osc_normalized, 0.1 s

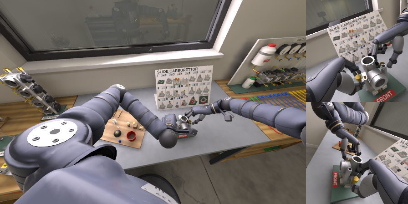R 518 25 86, -31 18 -93, -18 95 24, 23, tips 15 28 124, 23 65 125, 6 66 125, -10 41 66, -22 39 59. L 451 100 86, 39 -14 -91, -78 -58 -24, 22, tips 15 -28 125, 24 -65 126, 7 -65 126, -10 -40 66, -21 -39 60. Base. Head 32 48. Camera 117 42 632, 56 36 -74, 54 -84 0

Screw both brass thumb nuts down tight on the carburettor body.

[0.000, 0.000, 0.000, 0.000, 0.000, 0.097, 0.70, 0.000, 0.000, 0.000, 0.000, 0.000, 0.000, 0.000, 0.000, 0.000, 0.000, 0.000, 0.000, 0.000, 0.000, 0.000, -0.002, -0.006, 0.000, -0.008, 0.012, 0.097, 0.87, 0.006, -0.088, -0.025, -0.006, 0.044, -0.012, -0.006, 0.044, -0.019, 0.000, -0.003, -0.010, -0.001, -0.006, -0.007, 0.000, 0.000, 0.000, 0.000, 0.000]
